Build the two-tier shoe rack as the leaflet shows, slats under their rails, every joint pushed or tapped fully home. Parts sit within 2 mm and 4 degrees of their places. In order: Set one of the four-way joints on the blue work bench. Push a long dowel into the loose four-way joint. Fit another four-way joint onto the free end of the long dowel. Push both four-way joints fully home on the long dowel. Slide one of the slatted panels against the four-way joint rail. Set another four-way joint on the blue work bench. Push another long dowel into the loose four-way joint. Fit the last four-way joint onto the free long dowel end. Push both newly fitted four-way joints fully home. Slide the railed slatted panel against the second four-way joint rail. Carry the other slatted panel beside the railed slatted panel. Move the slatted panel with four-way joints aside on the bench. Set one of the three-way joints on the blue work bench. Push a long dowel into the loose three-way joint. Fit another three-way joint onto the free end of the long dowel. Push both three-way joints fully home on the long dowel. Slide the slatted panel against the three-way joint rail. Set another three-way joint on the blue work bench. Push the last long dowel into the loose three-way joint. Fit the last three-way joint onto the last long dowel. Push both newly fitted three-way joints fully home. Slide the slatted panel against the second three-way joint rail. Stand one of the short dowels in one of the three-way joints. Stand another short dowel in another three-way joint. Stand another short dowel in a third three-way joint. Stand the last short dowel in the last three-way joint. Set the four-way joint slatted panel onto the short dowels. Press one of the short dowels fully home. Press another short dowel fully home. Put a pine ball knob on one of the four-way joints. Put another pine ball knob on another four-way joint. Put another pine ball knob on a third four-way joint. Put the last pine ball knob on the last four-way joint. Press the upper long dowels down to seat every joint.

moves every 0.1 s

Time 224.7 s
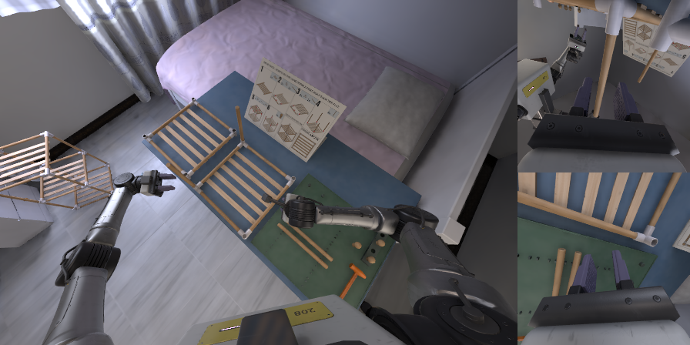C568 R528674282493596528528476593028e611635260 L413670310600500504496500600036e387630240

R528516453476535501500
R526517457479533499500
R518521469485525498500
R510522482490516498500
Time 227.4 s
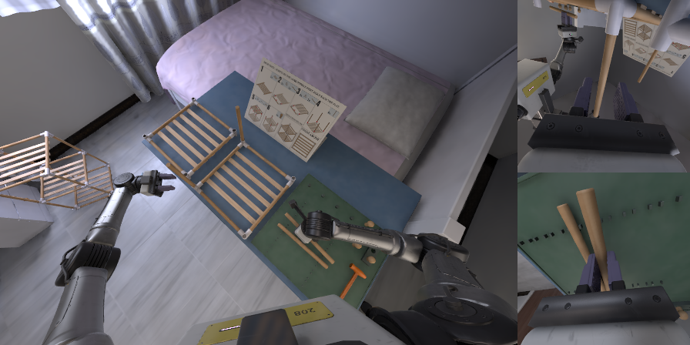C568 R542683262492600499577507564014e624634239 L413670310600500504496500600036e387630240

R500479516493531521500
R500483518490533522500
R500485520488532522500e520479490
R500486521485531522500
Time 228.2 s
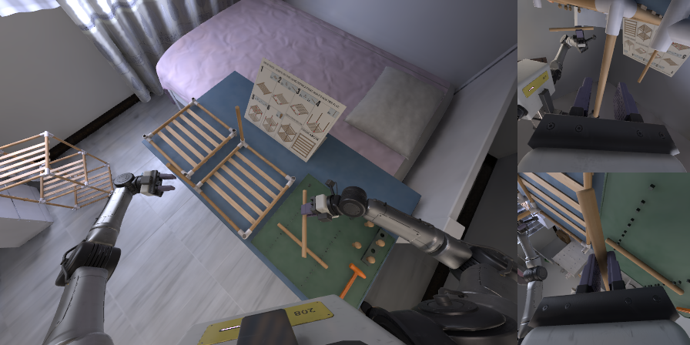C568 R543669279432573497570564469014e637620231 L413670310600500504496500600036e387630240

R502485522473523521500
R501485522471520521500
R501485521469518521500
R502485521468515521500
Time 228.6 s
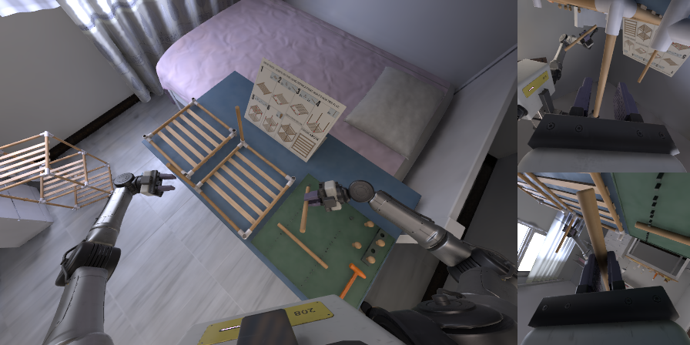C568 R544662288412546496533557425014e636622229 L413670310600500504496500600036e387630240

R503485522467513521500
R503485522466510521500
R503487522466507520500
R503495519471504517500
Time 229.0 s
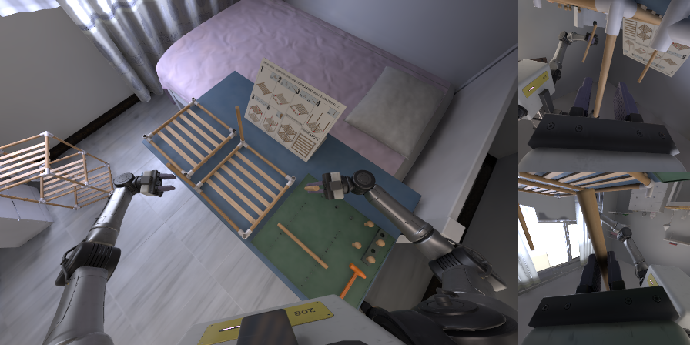C568 R546656298401514496507519402014e630630230 L413670310600500504496500600036e387630240

R502503514478502513500
R501505507488501508500
hold
hold
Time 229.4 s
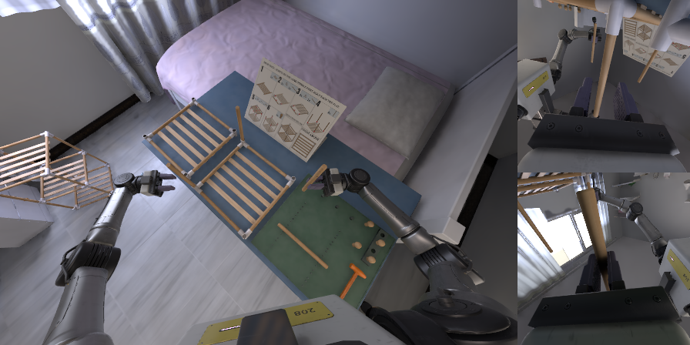C568 R546657302400499496504500400014e625634232 L413670310600500504496500600036e387630240

hold
hold
hold
hold
R489503511500500493500
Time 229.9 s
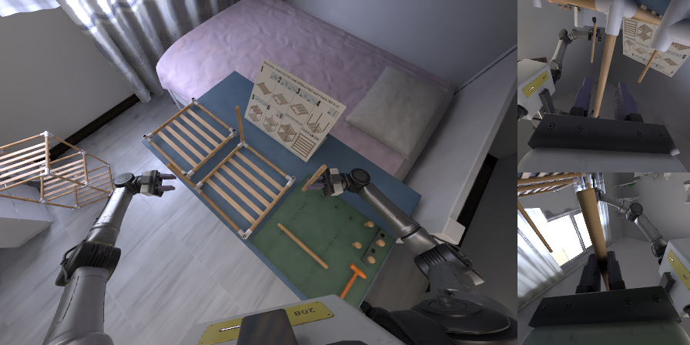C568 R546657301400500496504500400014e625634232 L413670310600500504496500600036e387630240

R478506523501500487500
R473506529501500485500
R475508528501500485500
R480513522501500487500
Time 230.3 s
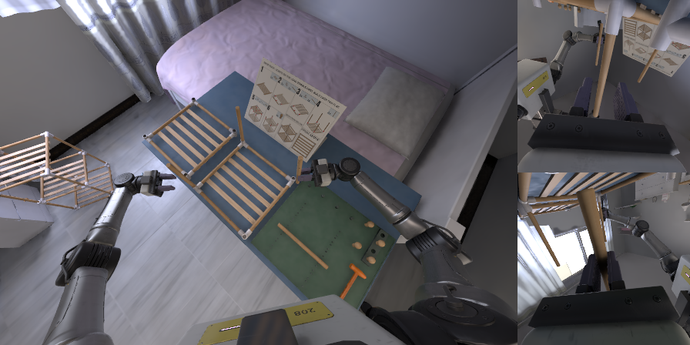C568 R537660312402520496504500400014e622634245 L413670310600500504496500600036e387630240

R485517516501500489500
R491514509
R497509503
R498504499
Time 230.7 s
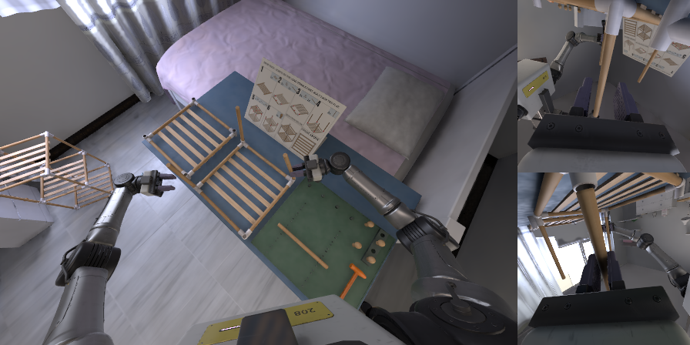C568 R532666317404529496504500400014e618634251 L413670310600500504496500600036e387630240

R497501499
R499500500500500504500
R504500501500500509500
R507501500499500510500
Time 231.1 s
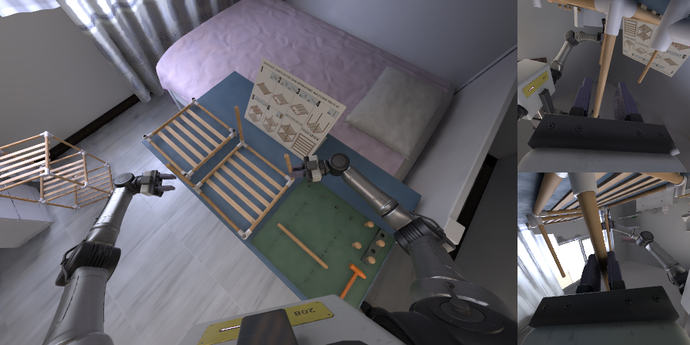C568 R532666317403524496504500400014e616636249 L413670310600500504496500600036e387630240

R507501500499500510500
R507500500499500510500
R507500500499500510500
R507501500500500510500
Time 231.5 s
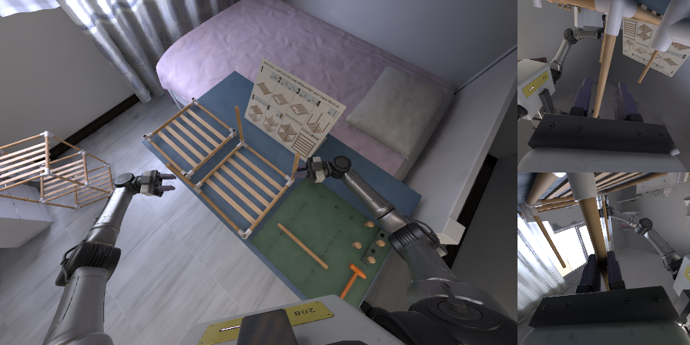C568 R536666317401509496504500400014e613640247 L413670310600500504496500600036e387630240

R506501499500500510500
R504500500
R502500500499500502500
hold
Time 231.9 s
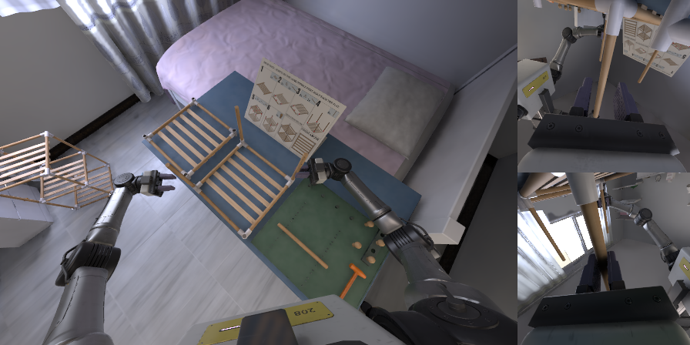C568 R538667317400500496504500400014e611642246 L413670310600500504496500600036e387630240

hold
R500503500
R500506500
R500509500
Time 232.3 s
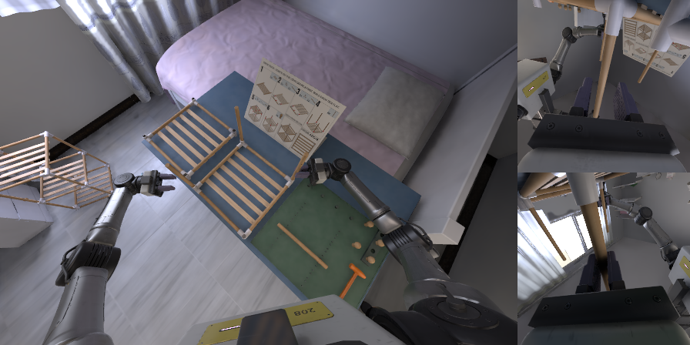C568 R538667317400499496504500400014e611642246 L413670310600500504496500600036e387630240

R500512499
hold
hold
hold
R500509498
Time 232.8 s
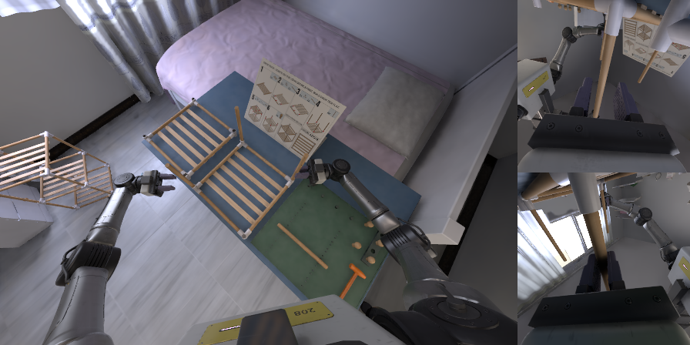C568 R538668317400499496504500400014e610642246 L413670310600500504496500600036e387630240

R499513498
R499515498
R500514499
R500513498
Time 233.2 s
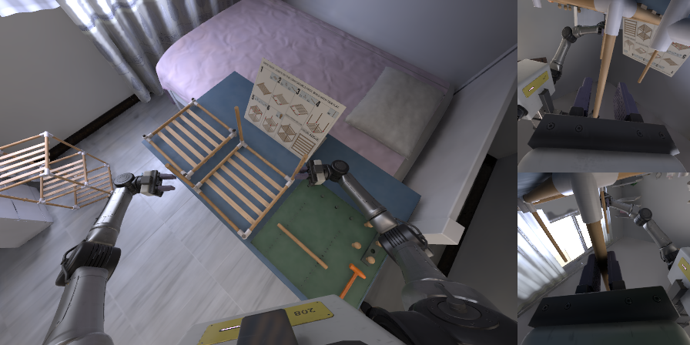C568 R538671317400498495505500400015e608643246 L413670310600500504496500600036e387630240

hold
hold
hold
R499500499500500500500
hold
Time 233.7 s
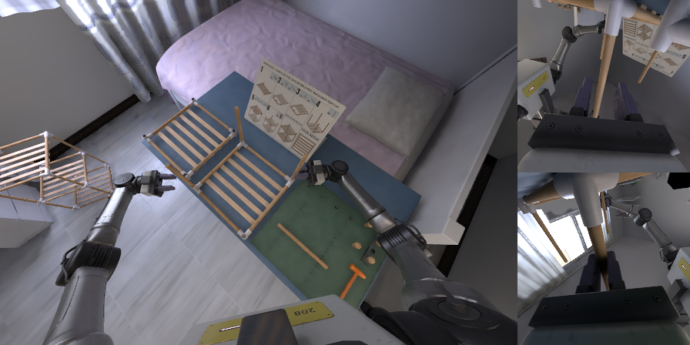C568 R538671317400497495505500400014e608644246 L413670310600500504496500600036e387630240

hold
hold
R500501500500500500522
R501504500500500499500
R501508499500501498500
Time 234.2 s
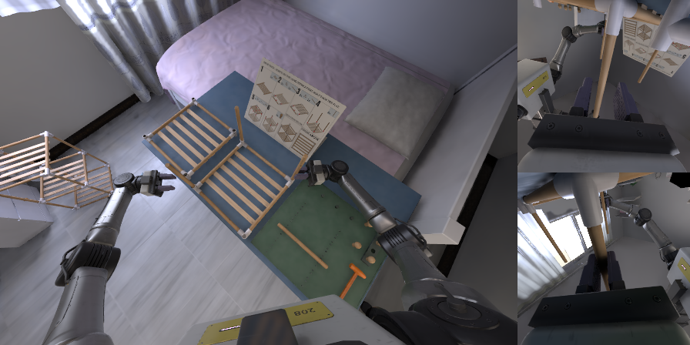C568 R538671317400498495505500400014e608644247 L413670310600500504496500600036e387630240

R501509499500501497500
hold
hold
hold
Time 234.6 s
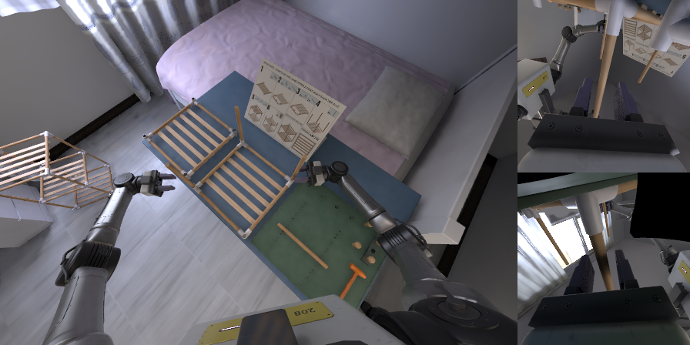C568 R538674317400500496504499400036e608644246 L413670310600500504496500600036e387630240

hold
R513497501
R526494500502500499504
R530493492509499495500
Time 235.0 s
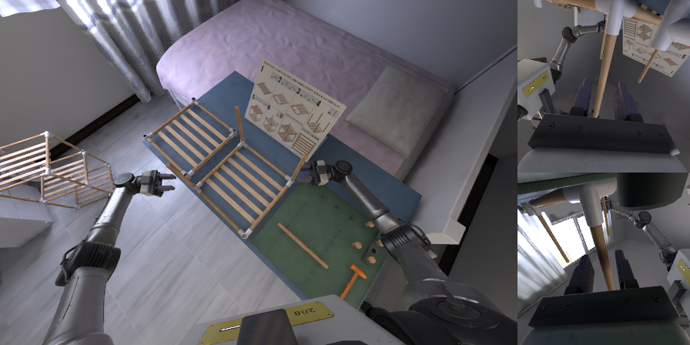C568 R543672317400501496504501400036e611642245 L412670310600500504496500600036e387630240

R523496481518498490500
R508500473527497485500
R495504469532494481500
R489505469535491480500
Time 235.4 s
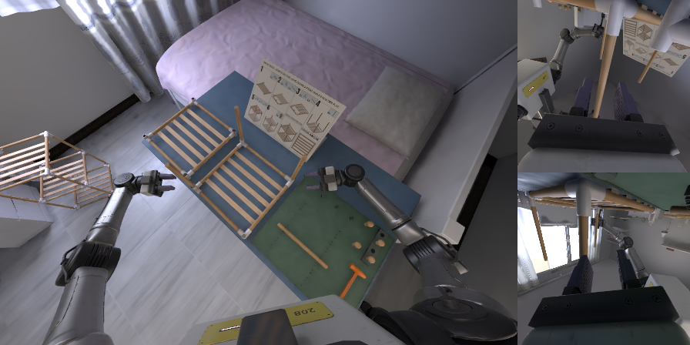C568 R547672306403524495513534407040e622636237 L413670310600500504496500600036e387630240

R489505471535488480500
R489506470533485479500
R489506470531483479500
R489505470529480479500
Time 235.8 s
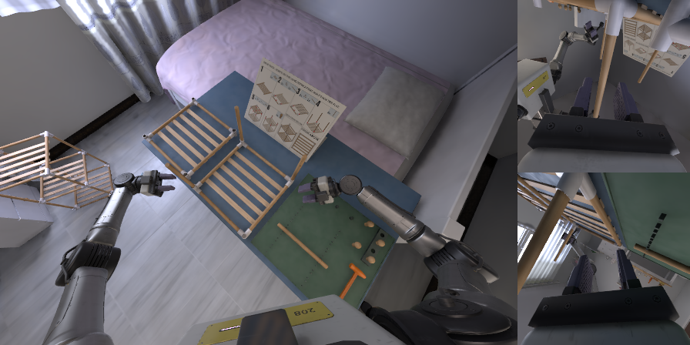C568 R542674294417556496546564438040e630629233 L413670310600500504496500600036e387630240

R489505471528478479500
R489505471526475479500
R490505470524473479500
R490504471522472479500
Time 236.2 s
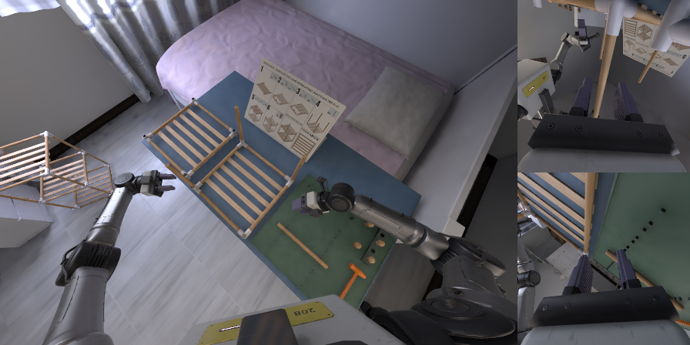C568 R537676281441580497580558487040e631627236 L413670310600500504496500600036e387630240

R490504471519470478500
R491505471516469478500
R491505472514467478500
R491506471511466478500
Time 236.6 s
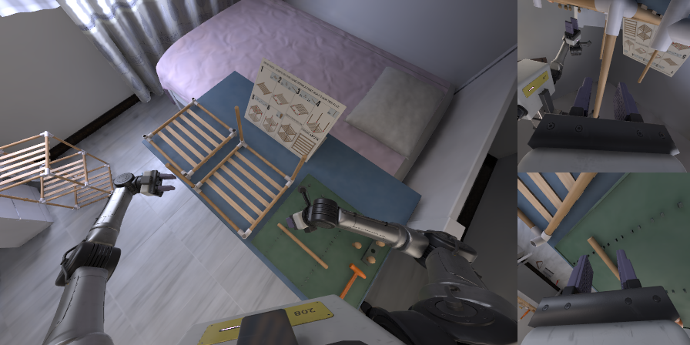C568 R533678268471596498588527538040e623633242 L413670310600500504496500600036e387630240

R491507473508467478500
R493513479505474482500
R496518487502482487500
R499513493500490493500
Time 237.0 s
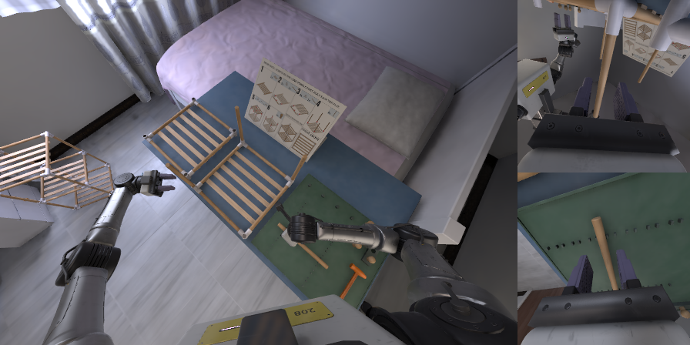C568 R530683259498600500570501571040e611641247 L413670310600500504496500600036e387630240

R500505498
hold
hold
hold
hold
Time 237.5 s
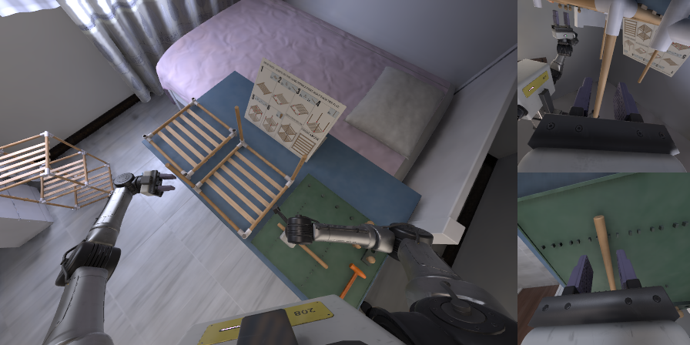C568 R529685259500600500568500573040e610641248 L413670310600500504496500600036e387630240

hold
R507508495500500500486
R513516490
R515519488500501500500
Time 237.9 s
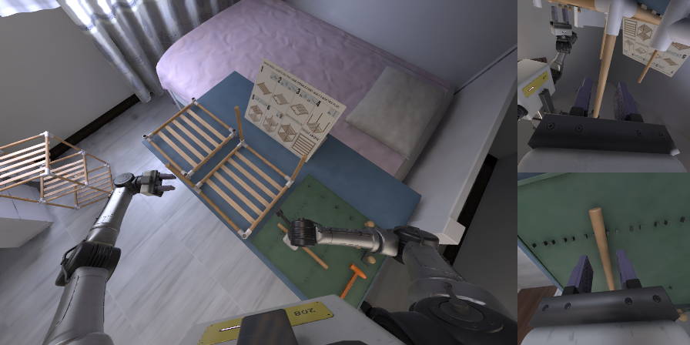C568 R533689256500600500568500573040e613640245 L413670310600500504496500600036e387630240

R514518489
R508515493
R503513498
R500508500
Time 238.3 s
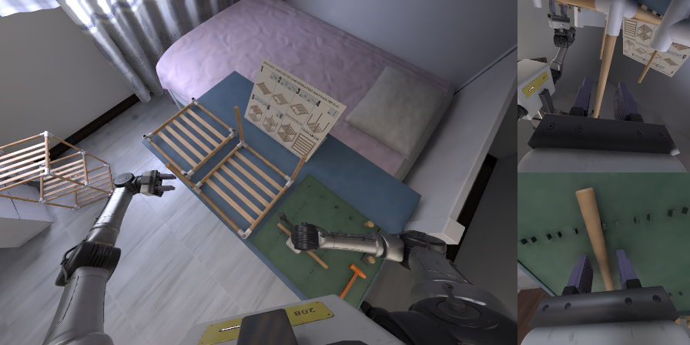C568 R536695254500600500569500573039e616639242 L413670310600500504496500600036e387630240

R499503500
R500501500500500500466
hold
hold
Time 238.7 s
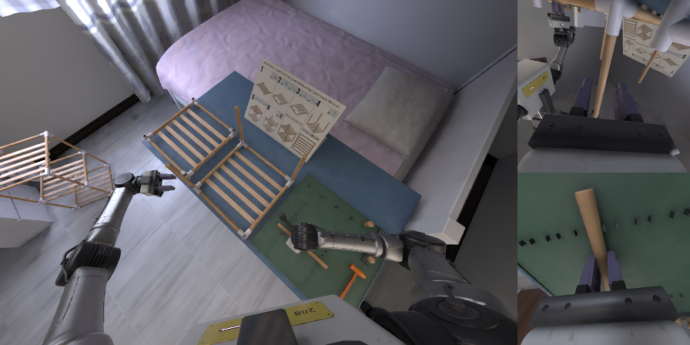C568 R536696254500600500569500573014e616640242 L413670310600500504496500600036e387630240

hold
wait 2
R500485500
R499471500499501501500
R494466500494508505500
